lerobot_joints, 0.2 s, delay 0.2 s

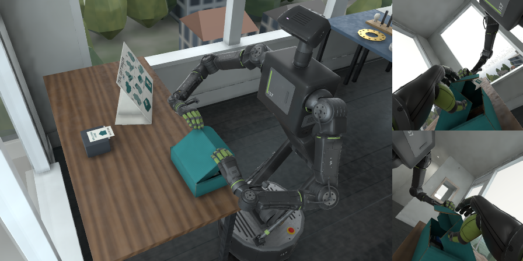R joints 40 56 -63 88 -10 66 67, 401 -131 154, -2 87 -49, -2 49 87, 56, tips 15 11 124, 21 82 126, 4 82 125, -12 82 121, -28 84 109. L joints 15 34 -23 93 133 -68 -88, 394 76 146, 1 -87 -50, -1 50 -87, 56, tips 15 -13 124, 22 -86 125, 4 -84 125, -12 -79 122, -28 -81 109. Torso joints 442. Base. Camera 921 853 1134, -34 -66 -66, -90 43 3
{"right_j1.pos": 39.5, "right_j2.pos": 55.7, "right_j3.pos": -63.2, "right_j4.pos": 87.5, "right_j5.pos": -9.7, "right_j6.pos": 66.2, "right_j7.pos": 66.7, "right_grip.pos": 59, "right_thumb_x.pos": 14.6, "right_thumb_y.pos": 10.9, "right_thumb_z.pos": 124.1, "right_index_x.pos": 20.9, "right_index_y.pos": 82.1, "right_index_z.pos": 125.6, "right_middle_x.pos": 3.9, "right_middle_y.pos": 82.1, "right_middle_z.pos": 125.5, "right_ring_x.pos": -12.1, "right_ring_y.pos": 82.3, "right_ring_z.pos": 121.5, "right_little_x.pos": -27.6, "right_little_y.pos": 84.3, "right_little_z.pos": 109.0, "left_j1.pos": 15.1, "left_j2.pos": 34.1, "left_j3.pos": -23.0, "left_j4.pos": 93.3, "left_j5.pos": 132.8, "left_j6.pos": -68.3, "left_j7.pos": -88.2, "left_grip.pos": 59, "left_thumb_x.pos": 14.6, "left_thumb_y.pos": -13.2, "left_thumb_z.pos": 124.2, "left_index_x.pos": 21.8, "left_index_y.pos": -85.6, "left_index_z.pos": 125.3, "left_middle_x.pos": 4.2, "left_middle_y.pos": -83.6, "left_middle_z.pos": 125.3, "left_ring_x.pos": -12.3, "left_ring_y.pos": -79.2, "left_ring_z.pos": 121.6, "left_little_x.pos": -28.0, "left_little_y.pos": -80.5, "left_little_z.pos": 108.9, "t1.pos": 442.4, "forward.pos": 0.0, "left.pos": 0.0, "turn_left.pos": 0.0}

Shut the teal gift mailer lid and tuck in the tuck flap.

{"right_j1.pos": 39.5, "right_j2.pos": 55.6, "right_j3.pos": -63.1, "right_j4.pos": 87.4, "right_j5.pos": -9.6, "right_j6.pos": 66.2, "right_j7.pos": 66.6, "right_grip.pos": 56, "right_thumb_x.pos": 16.5, "right_thumb_y.pos": 13.8, "right_thumb_z.pos": 124.1, "right_index_x.pos": 21.0, "right_index_y.pos": 82.6, "right_index_z.pos": 125.6, "right_middle_x.pos": 3.9, "right_middle_y.pos": 81.4, "right_middle_z.pos": 125.5, "right_ring_x.pos": -12.2, "right_ring_y.pos": 83.0, "right_ring_z.pos": 121.5, "right_little_x.pos": -27.8, "right_little_y.pos": 84.9, "right_little_z.pos": 109.1, "left_j1.pos": 14.8, "left_j2.pos": 35.2, "left_j3.pos": -21.9, "left_j4.pos": 93.4, "left_j5.pos": 133.6, "left_j6.pos": -69.1, "left_j7.pos": -87.8, "left_grip.pos": 55, "left_thumb_x.pos": 13.5, "left_thumb_y.pos": -15.2, "left_thumb_z.pos": 124.2, "left_index_x.pos": 20.8, "left_index_y.pos": -82.6, "left_index_z.pos": 125.3, "left_middle_x.pos": 4.6, "left_middle_y.pos": -82.4, "left_middle_z.pos": 125.3, "left_ring_x.pos": -12.3, "left_ring_y.pos": -79.0, "left_ring_z.pos": 121.6, "left_little_x.pos": -27.9, "left_little_y.pos": -80.3, "left_little_z.pos": 109.0, "t1.pos": 442.4, "forward.pos": 0.0, "left.pos": 0.1, "turn_left.pos": 0.0}
